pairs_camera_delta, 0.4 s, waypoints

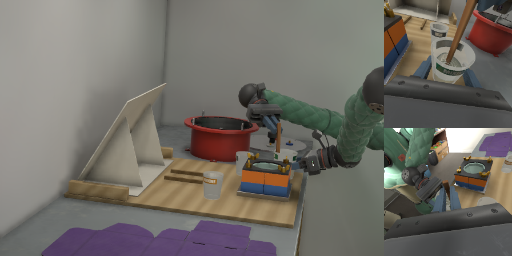R 274 5 2071, 33 56 -76, -92 1 -39, 11. L 294 121 2065, -91 19 36, 33 -17 93, 67. Base. Camera 576, 7 -98 -21

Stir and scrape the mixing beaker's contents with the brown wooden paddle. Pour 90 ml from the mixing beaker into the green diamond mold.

R: position x=+55 y=+5 z=-13 rotation rx=+0.4 ry=+0.2 rz=-0.1 grip=-11 | L: position x=+2 y=-2 z=-1 rotation rx=+0.1 ry=+0.1 rz=-0.4 grip=-3 | base forward=+0 left=+0 turn_left=+0.1
